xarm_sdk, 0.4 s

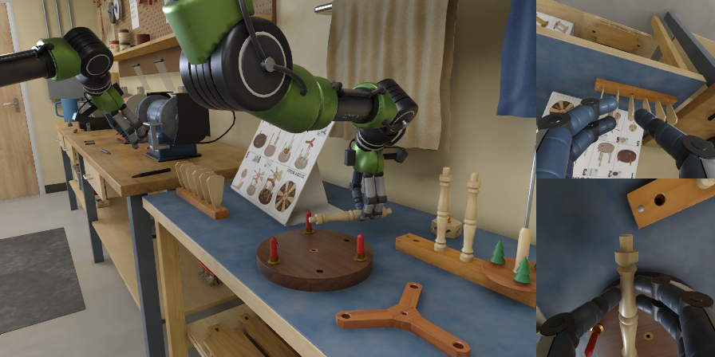R 618 -169 89, 3 5 -100, -51 -86 -6, 11, tips 0 -12 145, 12 16 146, -12 16 147. L 359 309 232, 50 3 -87, -1 100 3, 17, tips 0 18 146, 12 -17 146, -12 -17 146. Base. Camera -72 -590 361, 68 69 -24, 71 -70 -3
right.set_servo_cartesian([618.1, -169.0, 88.6, -176.7, -0.3, -30.5])
right.set_gripper_position(77)
right.move_thumb(0.0, -12.2, 144.6)
right.move_index(11.5, 16.1, 145.9)
right.move_middle(-11.5, 16.3, 146.5)
left.set_servo_cartesian([358.8, 308.9, 231.8, 177.9, 29.8, 179.3])
left.set_gripper_position(118)
left.move_thumb(0.0, 17.8, 145.7)
left.move_index(11.5, -16.8, 146.4)
left.move_middle(-11.5, -16.8, 146.4)
base.move(0.0, 0.0, 0.0)

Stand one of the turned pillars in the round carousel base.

right.set_servo_cartesian([599.6, -150.7, 104.6, -169.5, -15.9, -24.7])
right.set_gripper_position(0)
right.move_thumb(0.0, 2.8, 137.7)
right.move_index(11.5, 5.5, 141.7)
right.move_middle(-11.5, 2.6, 141.7)
left.set_servo_cartesian([358.7, 308.9, 231.9, 177.9, 29.9, 179.3])
left.set_gripper_position(120)
left.move_thumb(0.0, 18.1, 145.8)
left.move_index(11.5, -17.1, 146.5)
left.move_middle(-11.5, -17.1, 146.5)
base.move(0.0, 0.2, 0.0)
